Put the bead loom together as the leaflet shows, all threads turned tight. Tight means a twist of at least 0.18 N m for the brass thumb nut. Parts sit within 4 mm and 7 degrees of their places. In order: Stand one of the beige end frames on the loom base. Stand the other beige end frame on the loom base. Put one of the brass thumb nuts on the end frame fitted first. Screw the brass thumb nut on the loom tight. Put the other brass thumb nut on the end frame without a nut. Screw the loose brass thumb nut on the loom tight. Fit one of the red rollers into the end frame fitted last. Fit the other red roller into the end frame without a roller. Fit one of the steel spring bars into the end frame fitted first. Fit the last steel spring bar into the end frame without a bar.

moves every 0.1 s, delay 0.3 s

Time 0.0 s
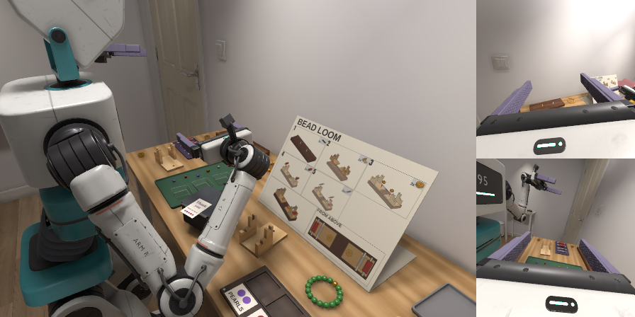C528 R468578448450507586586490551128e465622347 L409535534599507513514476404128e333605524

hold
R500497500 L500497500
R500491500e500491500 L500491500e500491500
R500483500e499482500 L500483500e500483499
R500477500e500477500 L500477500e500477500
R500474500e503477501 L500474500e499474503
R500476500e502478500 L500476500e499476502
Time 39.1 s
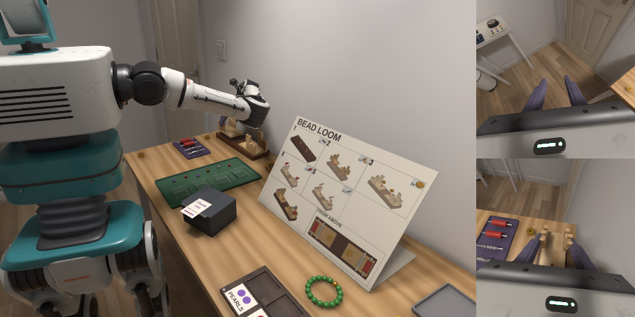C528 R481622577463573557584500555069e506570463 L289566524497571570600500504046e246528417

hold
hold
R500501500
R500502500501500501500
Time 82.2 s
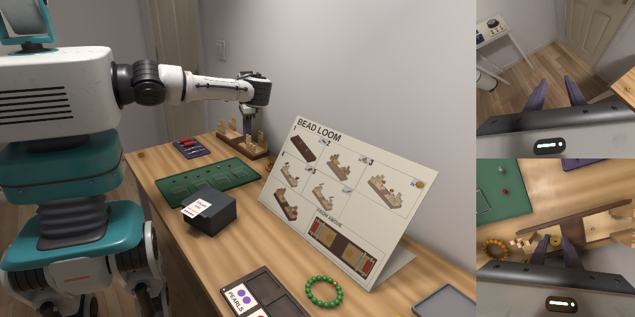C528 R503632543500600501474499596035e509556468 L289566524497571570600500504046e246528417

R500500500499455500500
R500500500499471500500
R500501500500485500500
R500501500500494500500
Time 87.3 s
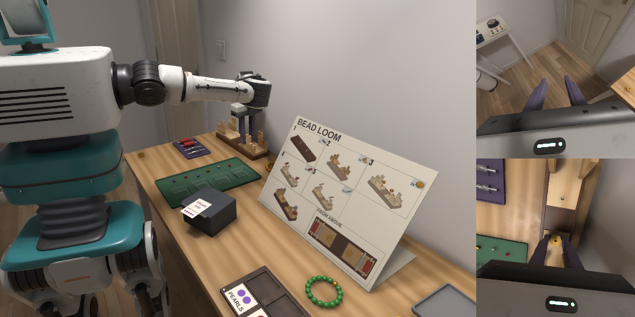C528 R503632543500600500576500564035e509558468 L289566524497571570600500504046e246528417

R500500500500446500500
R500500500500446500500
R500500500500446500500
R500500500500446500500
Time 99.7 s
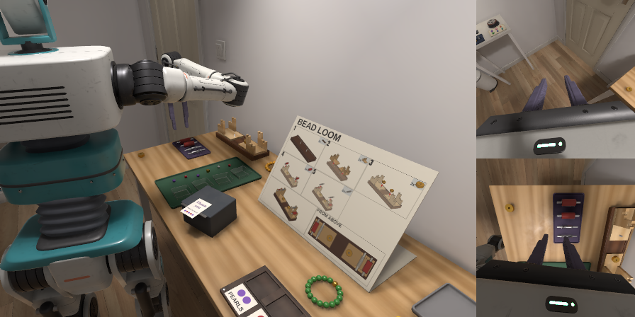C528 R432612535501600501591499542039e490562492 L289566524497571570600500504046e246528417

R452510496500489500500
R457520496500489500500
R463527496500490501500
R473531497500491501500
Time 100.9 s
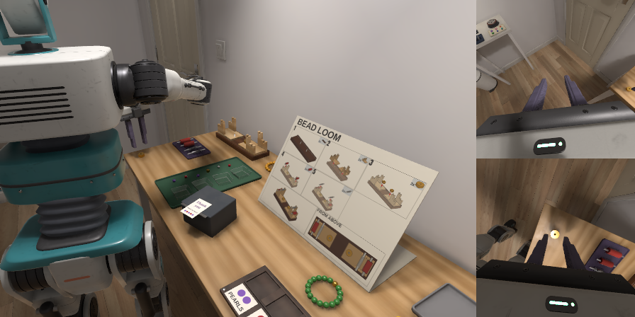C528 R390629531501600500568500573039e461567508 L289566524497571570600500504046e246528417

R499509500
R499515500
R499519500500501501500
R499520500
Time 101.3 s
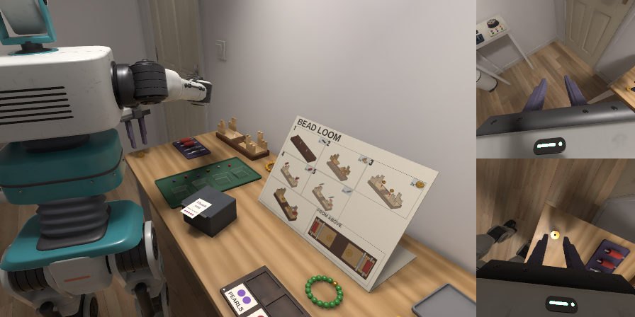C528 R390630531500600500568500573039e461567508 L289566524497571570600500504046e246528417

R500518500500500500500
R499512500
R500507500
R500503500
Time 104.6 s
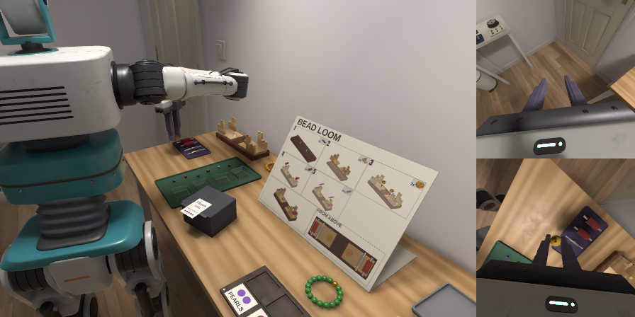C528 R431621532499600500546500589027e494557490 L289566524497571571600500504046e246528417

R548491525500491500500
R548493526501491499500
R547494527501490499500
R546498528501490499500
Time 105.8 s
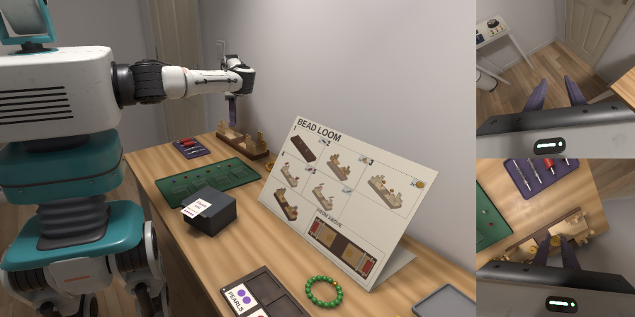C528 R489621562499600499507501600027e497553488 L289566524497571570600500504046e246528417

R500502500500499500500
R499500500
hold
hold
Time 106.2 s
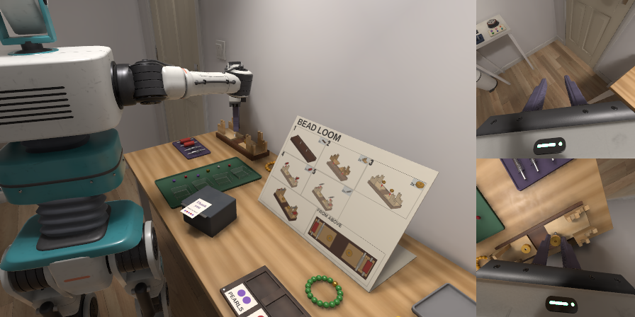C528 R492627564500600500504500600027e495555489 L289566524497571570600500504046e246528417

R498500500
R496501500
R494502500
R494502499
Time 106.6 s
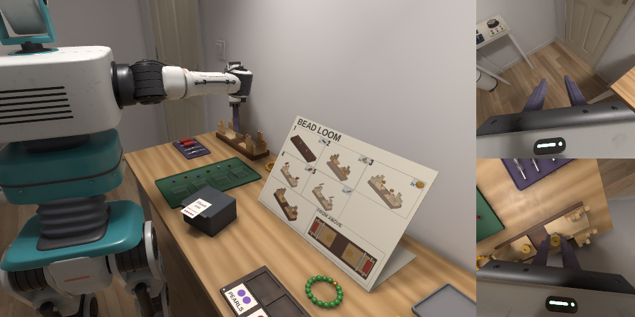C528 R491627564500600500504500600027e496555489 L289566524497571570600500504046e246528417

R495502499
R496501499
R498502500
R500503500
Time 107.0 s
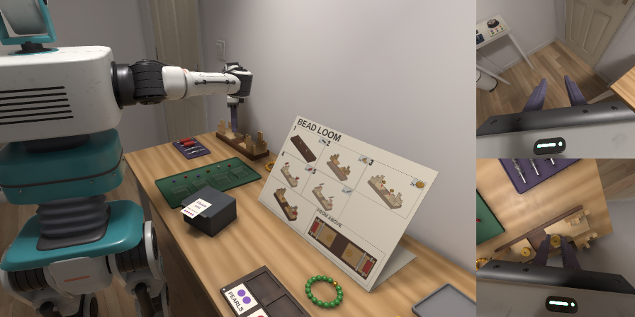C528 R489628564500600500504500600027e495555489 L289566524497571570600500504046e246528417

R501503500
R502503500
R502503500
R501504500
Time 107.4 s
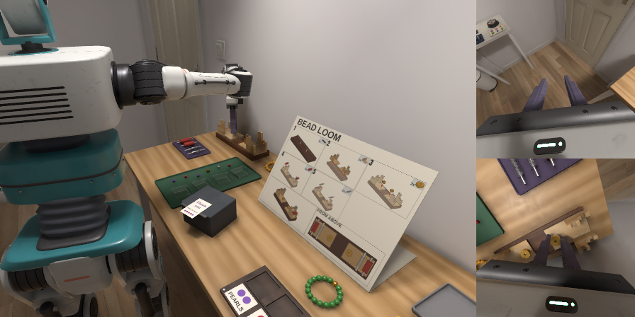C528 R489629564500600500504500600027e495555489 L289566524497571570600500504046e246528417

R500505500
R500506500
R500504500
hold
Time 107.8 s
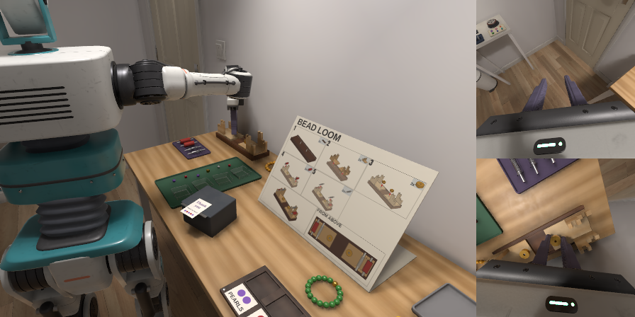C528 R489631564500600500503500600027e495556489 L289566524497571570600500504046e246528417

hold
R500501500500508500500
R500502500500519500500
R500502500500534500500
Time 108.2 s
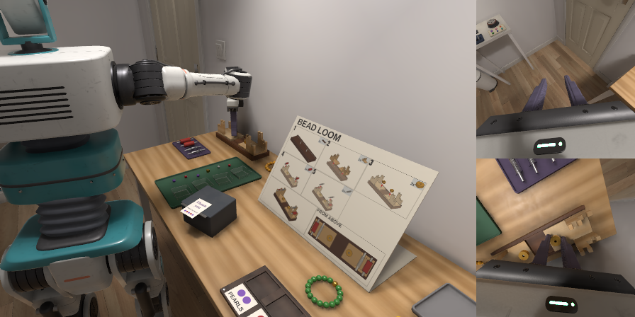C528 R489632564500600500503500600027e495556489 L289566524497571570600500504046e246528417

R500502500500547500500
R500502500500552500500e500499501
R500502500500554500500
R500502499500554500500
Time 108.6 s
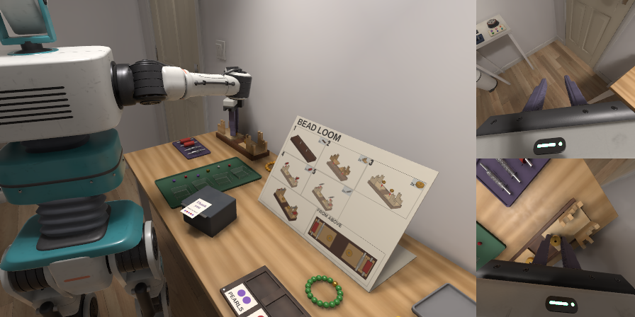C528 R489632564500600500540500592027e495557489 L289566524497571570600500504046e246528417

R499502499500554500500
R499502499500554500500
R499502499500551500500
R499502499500538500500
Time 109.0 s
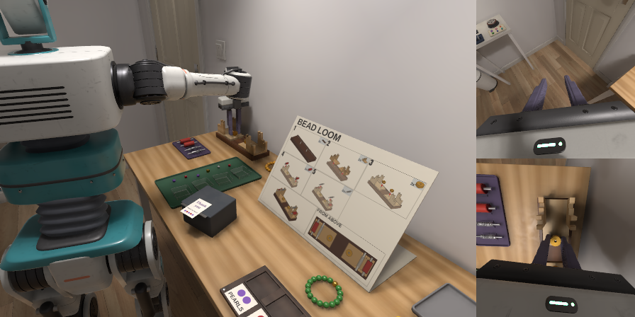C528 R489632564500600500594500534027e495557490 L289566524497571570600500504046e246528417

R498502499499522500500
R498502499499510500500
hold
hold
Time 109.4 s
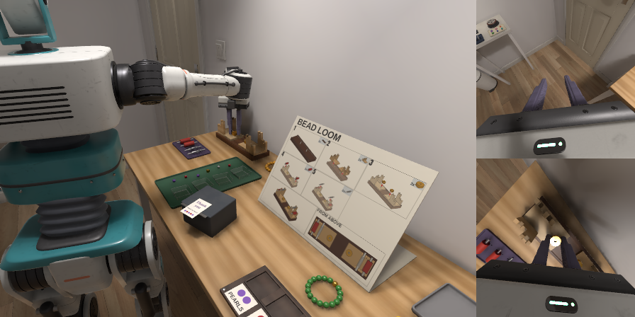C528 R490632564500600501596500471027e495557489 L289566524497571570600500504046e246528417

R498502499500500500510
R498502499500500500508
hold
hold
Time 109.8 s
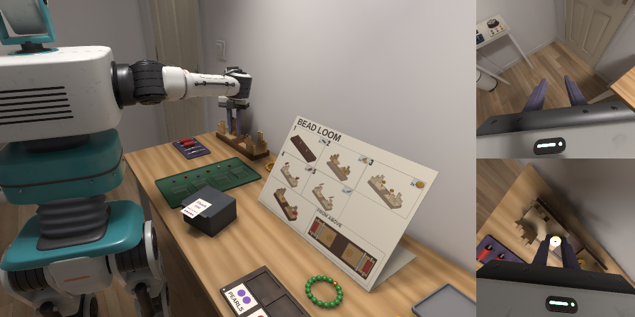C528 R490632564500600501594500466027e495557489 L289566524497571570600500504046e246528417

R500499500499498500500
R501499500500492500500
R501499500500483500500
R501499499500467500500
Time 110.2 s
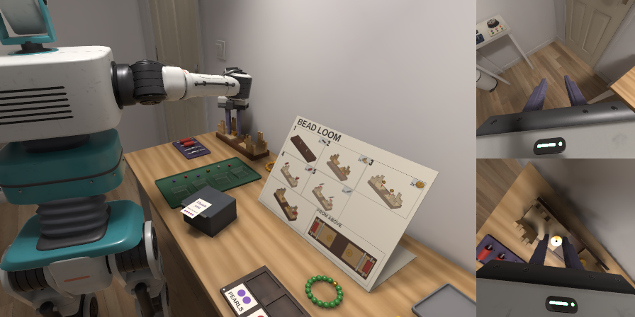C528 R489632564500600500594500466035e495557489 L289566524497571570600500504046e246528417

R500499500500453500500
R501500500500447500500
R500500500500446500500
R500500500500446500500
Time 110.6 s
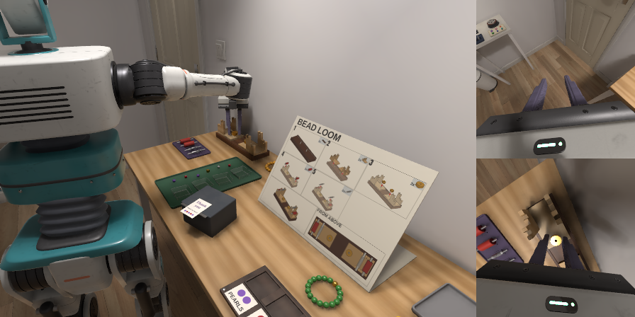C528 R489632564500600500600500503035e495557489 L289566524497571570600500504046e246528417

R500500500500445500500
R500500500500445500500
R500500500499446500500
R500500500499446500500
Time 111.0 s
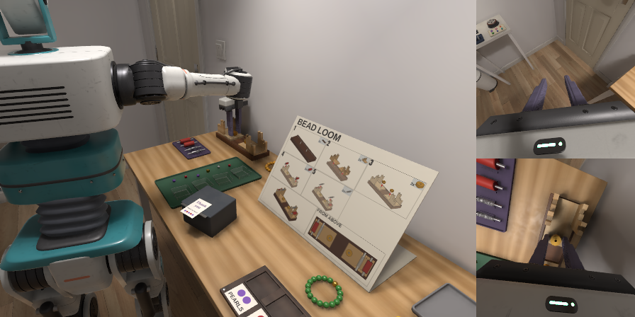C528 R489632564500600500566499575035e495557489 L289566524497571570600500504046e246528417

R499500500500446500500
R500500500500446500500
R500500500500446500500
R500500500499445500500
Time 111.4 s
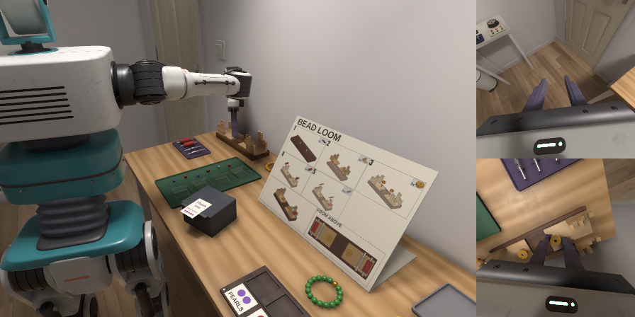C528 R489632564500600500489500599035e495556489 L289566524497571570600500504046e246528417

R500500500499448500500
R500500500500463500500
R500500500500479500500
R500500500500490500500
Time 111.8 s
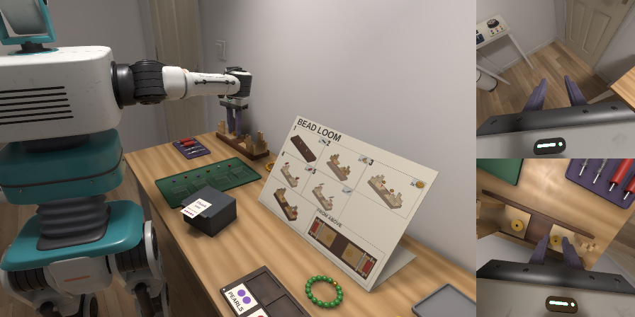C528 R489632564500600500420500560035e495556489 L289566524497571570600500504046e246528417

hold
hold
R501500500500501500479
hold
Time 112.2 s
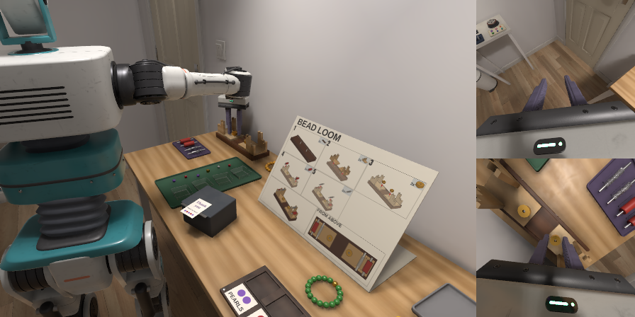C528 R489632564500600500406500534035e495556489 L289566524497571570600500504046e246528417

hold
hold
R500500500500501500500
R500501500500508500500
R500501500500518500500
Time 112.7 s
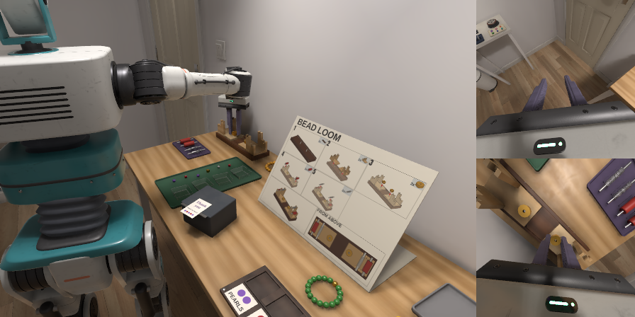C528 R489632564500600500406500534027e495556489 L289566524497571570600500504046e246528417

R500501500500533500500
R500501500500547500500
R500501500500553500500
R499501500500554500500
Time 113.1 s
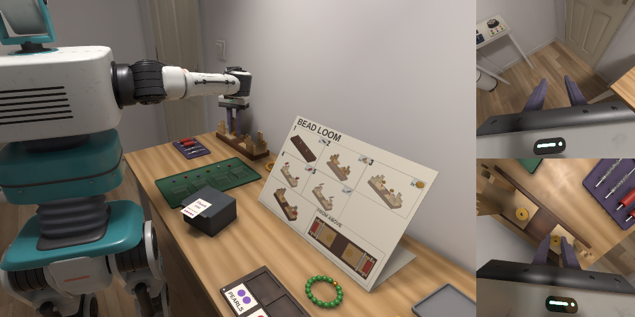C528 R489632564500600500412500547027e495556490 L289566524497571570600500504046e246528417

R499501500500554500500e500498501
R499501500500554500500
R499501500500555500500
R499501500500555500500
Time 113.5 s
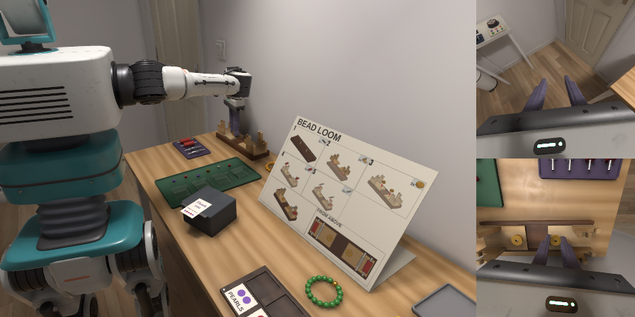C528 R490632564500600500468500595027e495556489 L289566524497571570600500504046e246528417

R499501500500554500500
R499501500500554500500
R500501500500554500500
R500501500500554500500
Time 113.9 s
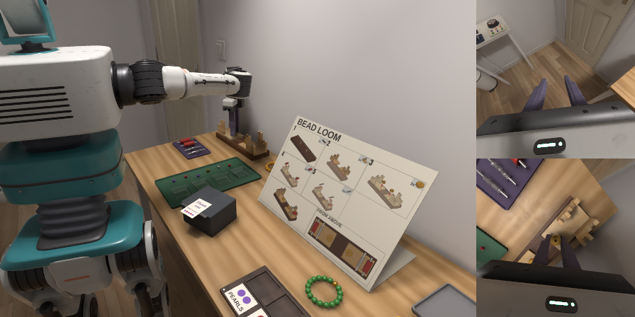C528 R490632564500600500548500588027e495556489 L289566524497571570600500504046e246528417

R500501500500554499500
R500501500500552499500
R500501500500538500500
R500501500500522500500
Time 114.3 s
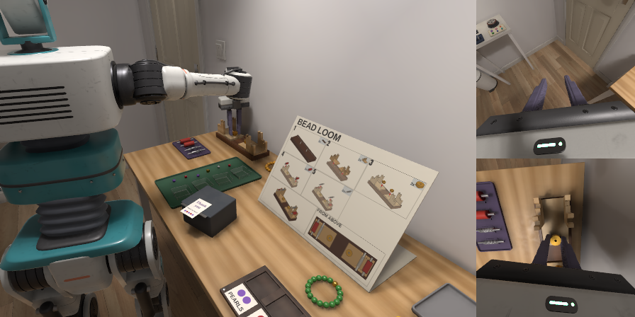C528 R489632564500600500597500525027e495557489 L289566524497571570600500504046e246528417

R500501500500510499500
hold
hold
R500501500500499500510
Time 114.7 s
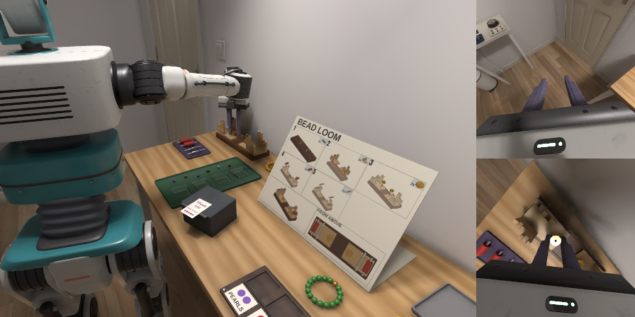C528 R489632564500600500595500468027e495557489 L289566524497571570600500504046e246528417

R500501500500499500508
hold
hold
R500500501500499500500
R500499501500492500500
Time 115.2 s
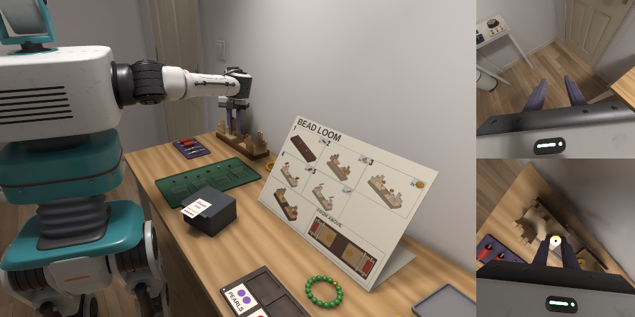C528 R489632564500600500594500466027e495557489 L289566524497571570600500504046e246528417

R500498500500482500500
R501499500500467500500
R501500500500453500500
R500500500500447500500
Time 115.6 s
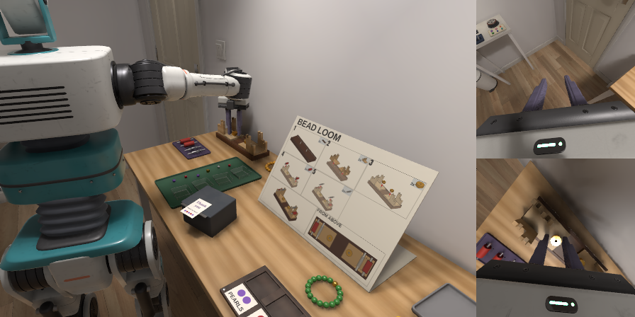C528 R489632564500600500596500471035e495557489 L289566524497571570600500504046e246528417

R500500500500446500500
R500500500500446500500
R500500500500446500500
R500500500500445500500
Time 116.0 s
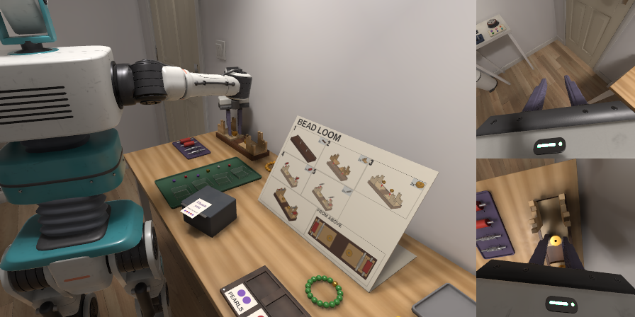C528 R489632564500600500590500543035e495557489 L289566524497571570600500504046e246528417

R500500500500445500500
R500500500499446500500
R500500500499446500500
R499500500500446500500
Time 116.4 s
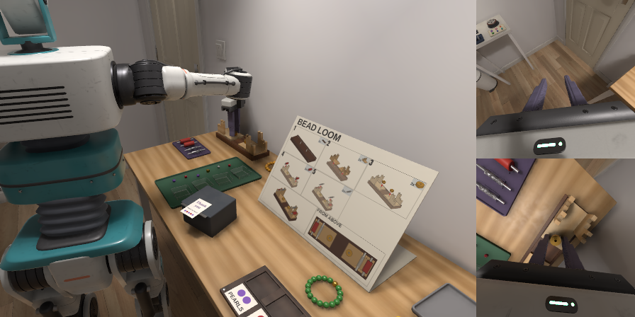C528 R489632564500600500539499592035e495556489 L289566524497571570600500504046e246528417

R500500500500446500500
R500500500500446500500
R500500500499448500500
R500500500499462500500
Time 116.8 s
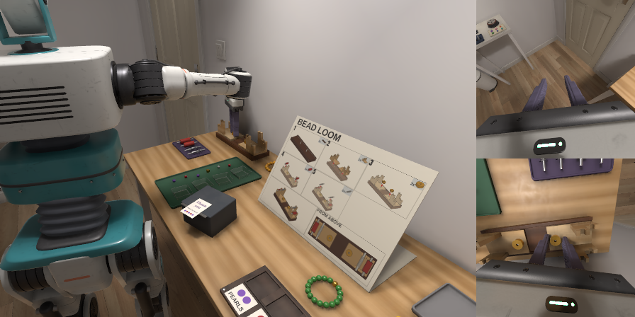C528 R489632564500600500459500591035e495556489 L289566524497571570600500504046e246528417

R500500500500479500500
R500500500500491500500
R500500499500497500500
R500500500
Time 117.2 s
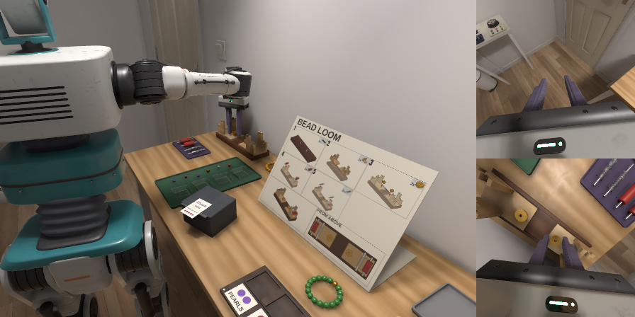C528 R489632564500600500409500542035e495556490 L289566524497571570600500504046e246528417

R501500500500501500479
hold
R499500500500500500500
hold
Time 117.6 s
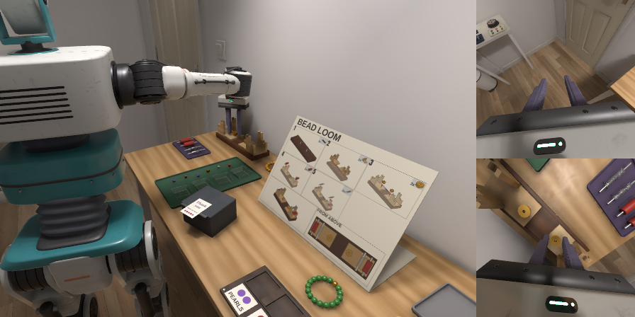C528 R489632564500600500406500534035e495556489 L289566524497571570600500504046e246528417

hold
hold
R500500500500501500500
R500500500500508500500
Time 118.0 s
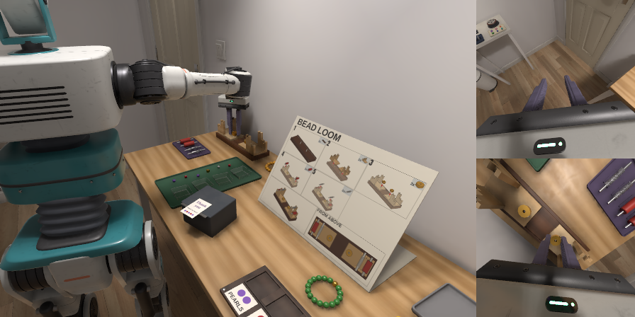C528 R489632564500600500406500534027e495556490 L289566524497571570600500504046e246528417

R500501500500518500500
R500501500500533500500
R500501500500547500500
R500501500500553500500
R500501500500554500500
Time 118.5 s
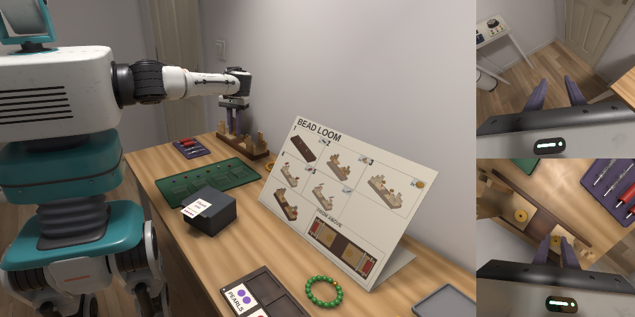C528 R489632564500600500415500552027e495556490 L289566524497571570600500504046e246528417

R500501500500554500500
R500501500500555500500e501498500
R500501500500555500500
R500501500500554499500
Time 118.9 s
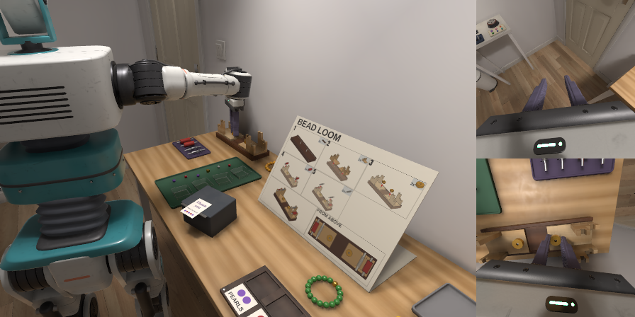C528 R489632564500600500478500597027e495556490 L289566524497571570600500504046e246528417

R500501500500554499500
R500501500500554500500
R500501500500555500500
R500501500500555500500
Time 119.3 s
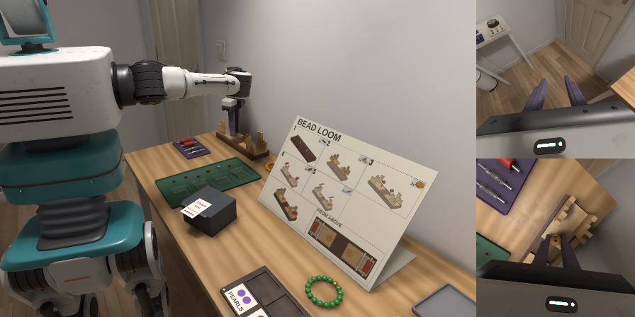C528 R489632564500600500556500583027e495556489 L289566524497571570600500504046e246528417

R500501500500554500500
R500501500500551499500
R500501500500538499500
R500501500500522500500
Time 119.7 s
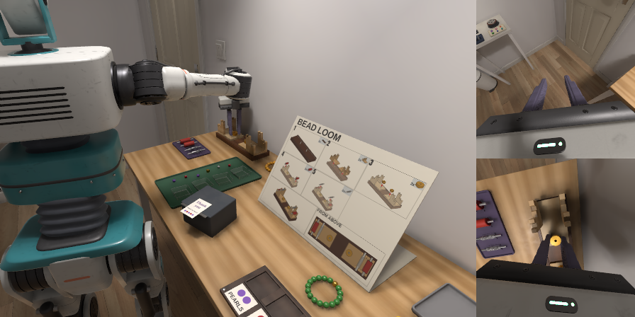C528 R489632564500600500599500514027e495557489 L289566524497571570600500504046e246528417

R500501500500509500500
hold
hold
R500501500500500500510
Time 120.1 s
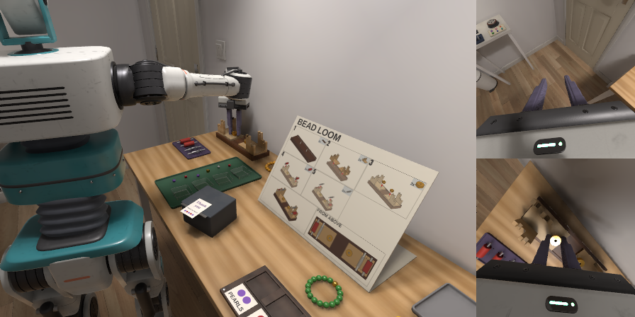C528 R490632564500600500594500466027e495557489 L289566524497571570600500504046e246528417

R500501500500500500508
hold
hold
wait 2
R500499500500499500500
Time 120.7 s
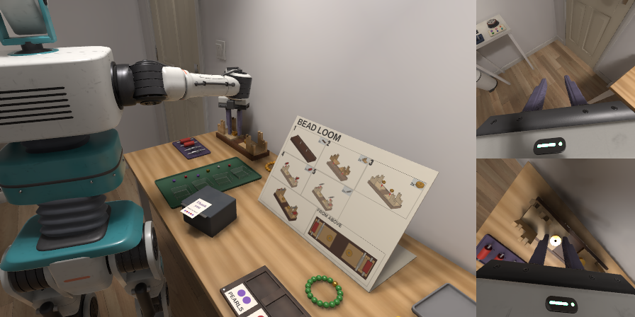C528 R489632564500600500594500466037e495557489 L289566524497571570600500504046e246528417

R500499500500492500500
R500499500500482500500
R500499500500467500500
R500499500500453500500
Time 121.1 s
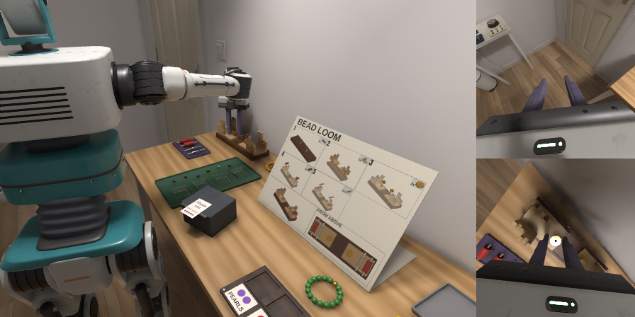C528 R489632564500600500595500468035e495557489 L289566524497571570600500504046e246528417

R500500500500447500500
R500500501500446500500
R500500501500446500500
R500500500500445500500
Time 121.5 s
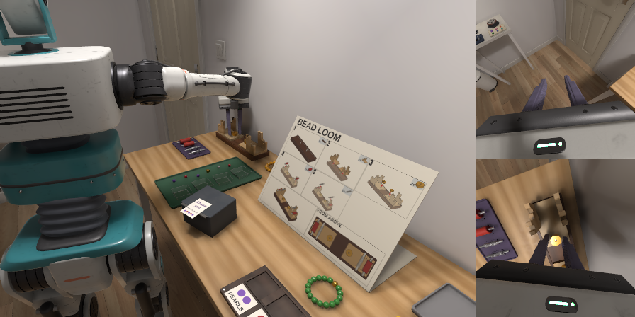C528 R489632564500600500597500523035e495557489 L289566524497571570600500504046e246528417

R500500500500445501500
R500500500500446501500
R500500500500446500500
R500500499500446500500
